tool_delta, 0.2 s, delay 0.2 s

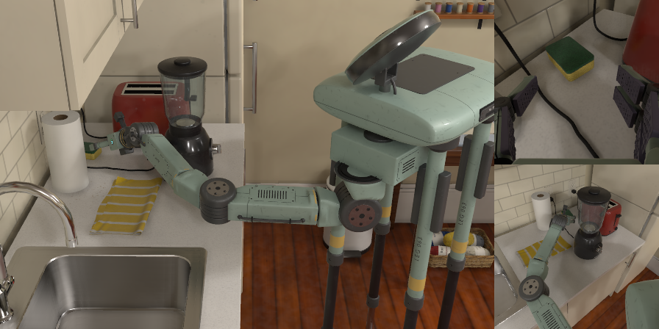R -453 936 1832, -61 46 64, 75 10 65, 91. Camera 1017, 0 48 88, 100 0 0

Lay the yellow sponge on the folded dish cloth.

R510495563505513485500
